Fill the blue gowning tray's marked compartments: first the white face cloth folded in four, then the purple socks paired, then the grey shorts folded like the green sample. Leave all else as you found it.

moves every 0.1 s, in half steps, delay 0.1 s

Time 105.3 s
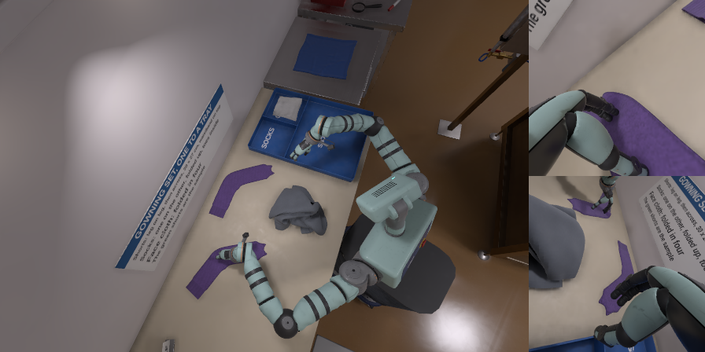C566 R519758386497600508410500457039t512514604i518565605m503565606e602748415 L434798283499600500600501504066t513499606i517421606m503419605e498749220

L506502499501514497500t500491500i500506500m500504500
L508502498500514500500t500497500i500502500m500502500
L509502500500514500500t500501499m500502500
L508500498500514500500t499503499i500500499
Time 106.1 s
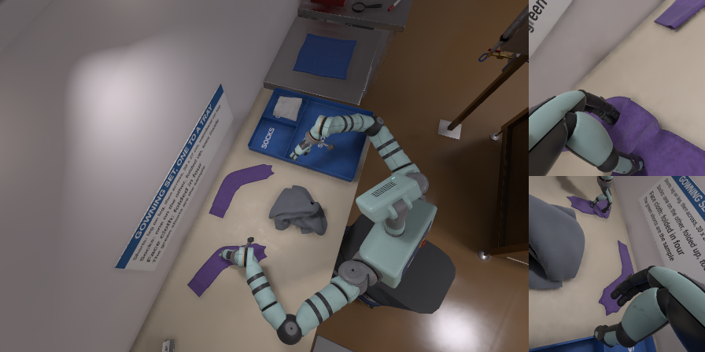C566 R519758386497600508410500457039t512514604i518565605m503565606e602748415 L436798283500600501599500485055t513494605i517426605m503425605e501747216

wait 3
Lt499502500i500499501m500500501
Lt499507500i500494501m500495501
Lt500512500i500489500m500489501
Lt500512499i500489499m500488500
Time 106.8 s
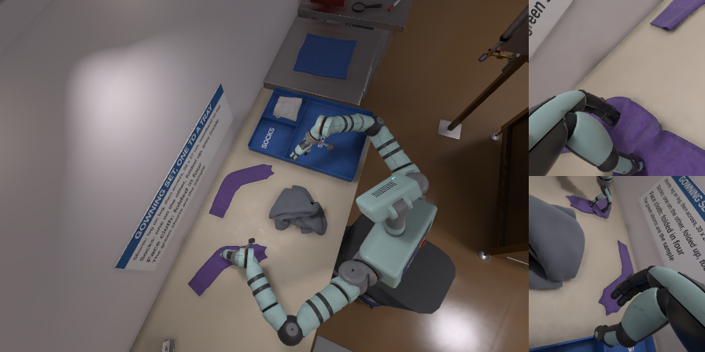C566 R519758386497600508410500457039t512514604i518565605m503565606e602748415 L437798283500600500599500483061t513498605i517423606m503424605e501747216

L500500500t500510498i500491498m500489499
Lt500506498m500492499
Li501497499
Lt501500500i501498499
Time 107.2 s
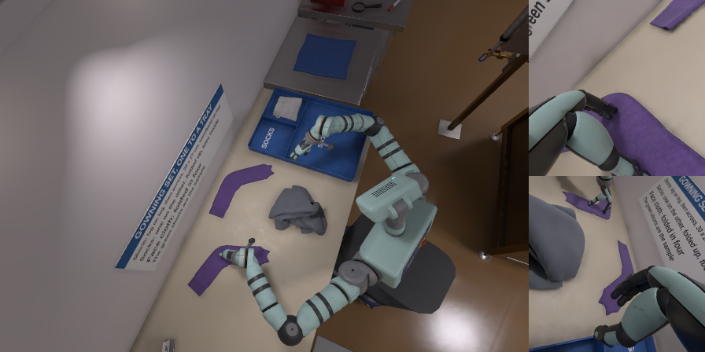C566 R519758386497600508410500457039t512514604i518565605m503565606e602748415 L437798283500600500599500483080t513509603i517413605m503412605e501747216

Lt500499501m500498500
Lm500499500
hold
Li500498499m500500501
